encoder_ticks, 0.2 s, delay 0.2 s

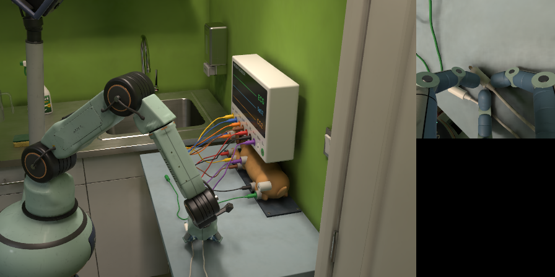R joints 39 39 104 -135 -59 -149, 403 -168 9, 15 58 -80, -20 -78 -60, 17, tips 0 -17 132, 14 8 133, -15 7 133. Torso joints 282. Camera 130 -1302 887, 23 88 -43, 97 -25 -1
2488,2489,3235,517,1382,356,17,0,-17,132,14,8,133,-15,7,133,282

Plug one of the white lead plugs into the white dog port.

2487,2494,3234,520,1386,352,5,0,-13,132,8,5,133,-8,4,133,282
